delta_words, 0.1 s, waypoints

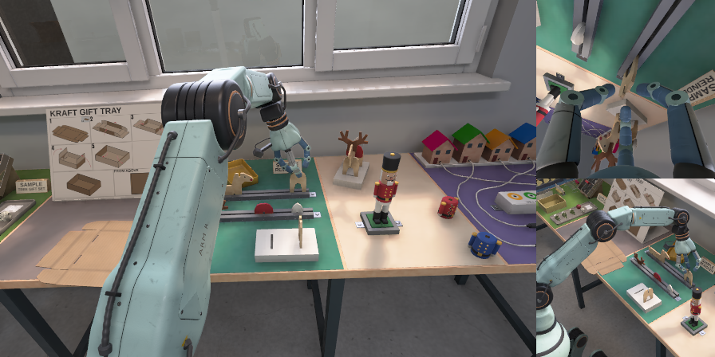R 66 440 749, 34 94 1, 1 -1 100, 36, tips 0 -26 147, 23 13 147, -22 13 147. Base. Camera 537, -3 53 85, 100 5 0

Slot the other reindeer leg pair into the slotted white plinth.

R down 25 close 15t500508500i494496500m508495500 B501499500
